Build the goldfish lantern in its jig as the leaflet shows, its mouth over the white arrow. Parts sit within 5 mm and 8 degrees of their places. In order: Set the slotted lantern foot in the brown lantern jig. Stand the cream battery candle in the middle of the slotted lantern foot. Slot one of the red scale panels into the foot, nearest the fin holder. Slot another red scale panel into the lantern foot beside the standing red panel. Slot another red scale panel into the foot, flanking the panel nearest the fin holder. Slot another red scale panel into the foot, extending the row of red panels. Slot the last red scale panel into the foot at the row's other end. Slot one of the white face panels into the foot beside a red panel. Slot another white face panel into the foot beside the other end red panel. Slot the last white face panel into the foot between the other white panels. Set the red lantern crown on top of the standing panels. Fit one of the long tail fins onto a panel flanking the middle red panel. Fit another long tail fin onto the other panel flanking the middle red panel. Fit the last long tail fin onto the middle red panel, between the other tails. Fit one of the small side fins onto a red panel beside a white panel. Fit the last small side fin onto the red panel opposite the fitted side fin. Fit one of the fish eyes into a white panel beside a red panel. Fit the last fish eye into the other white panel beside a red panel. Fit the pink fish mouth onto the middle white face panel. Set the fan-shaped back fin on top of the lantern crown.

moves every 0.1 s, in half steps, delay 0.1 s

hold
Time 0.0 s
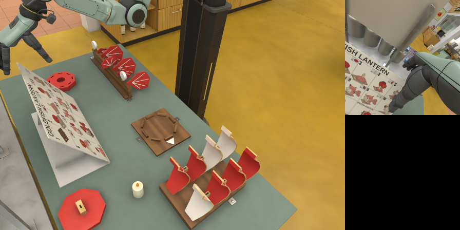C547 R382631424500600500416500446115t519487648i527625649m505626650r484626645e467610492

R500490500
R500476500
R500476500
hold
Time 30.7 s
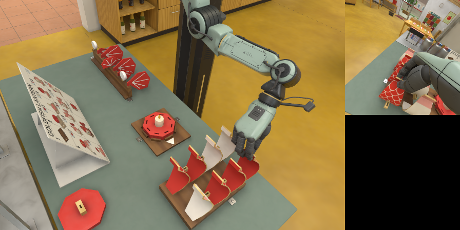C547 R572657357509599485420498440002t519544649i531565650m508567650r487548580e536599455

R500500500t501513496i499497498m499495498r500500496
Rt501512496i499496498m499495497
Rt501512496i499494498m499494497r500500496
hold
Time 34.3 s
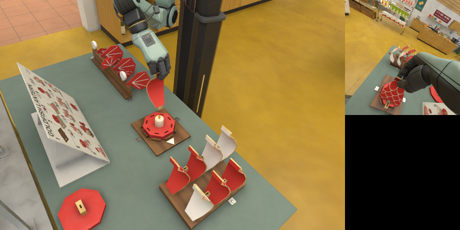C547 R497639430516598507555497416000t520547649i531566650m508566650r487551567e500623518

R449538511500492500500i498493497m500495498
R477526497501496501500
R494514491
R500506494
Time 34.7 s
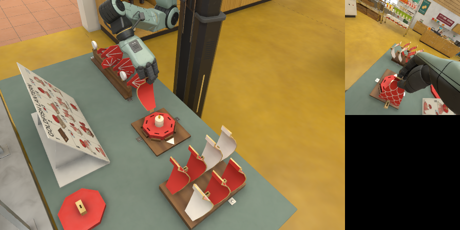C547 R488646432517598507559496420000t519547649i530566650m508566650r487551567e501623516

hold
hold
R504502496500500503500
R509504489
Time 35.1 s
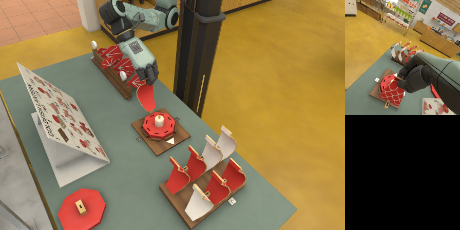C547 R488646432516598507559496419000t519547649i530566650m508566650r487551567e501623516

R511504486501500504500
R510504487500500506500
R506502492500502503500
R501502499
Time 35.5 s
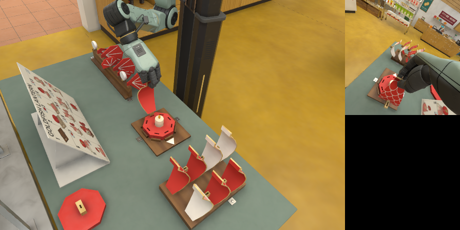C547 R490647429513599508559499419000t519547649i530566650m508566650r487551567e500623516

R500502500
R500502500
R500502500
hold
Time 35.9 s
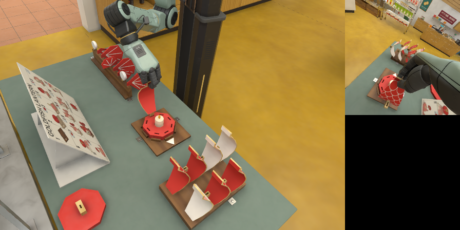C547 R490648429513599508559499419000t519547649i530566650m508566650r487551567e500623516

hold
hold
R500506500
R500510500
R500508500
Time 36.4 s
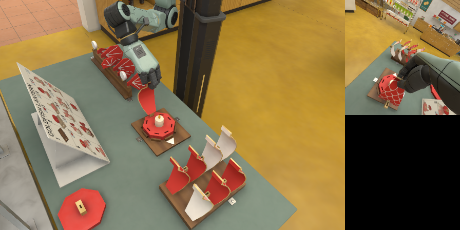C547 R490649429513599508559499419000t519547649i530566650m508566650r487551567e500623516

R500504500
hold
hold
hold
R501508501
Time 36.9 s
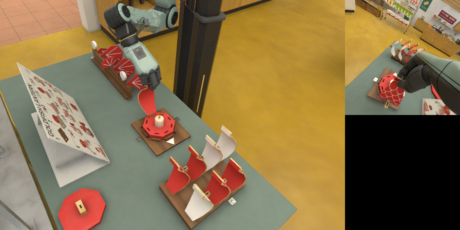C547 R490650429513599508559499419000t519547649i530566650m508566650r487551567e500623516

R501516501
R499518501
R499516501
R500512500
